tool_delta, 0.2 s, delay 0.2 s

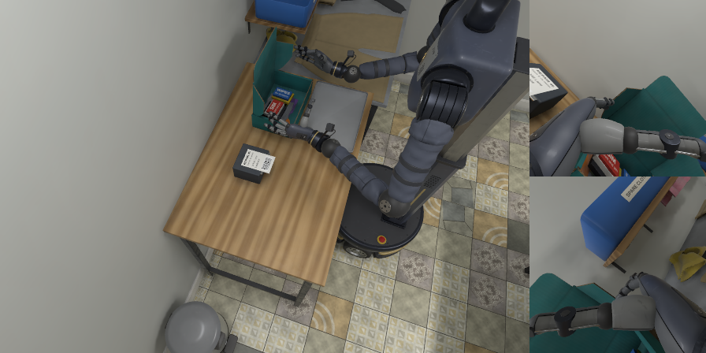R 138 1054 1094, -96 -5 -26, -26 -4 97, 96, tips 102 -19 77, 16 77 125, 4 139 114, -16 134 108, -35 118 92. L 79 1055 834, -27 0 96, 96 9 27, 96, tips 101 19 77, 23 -122 117, 4 -125 121, -18 -145 97, -38 -123 85. Base. Camera 1217, -1 89 46, 100 1 0

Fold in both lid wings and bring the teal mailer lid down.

R511527514499504498499t500500500i500500500r500500500l500500500 L512472499500503503500t500499501i500500500m500500500r500500500l500500500 B500500500
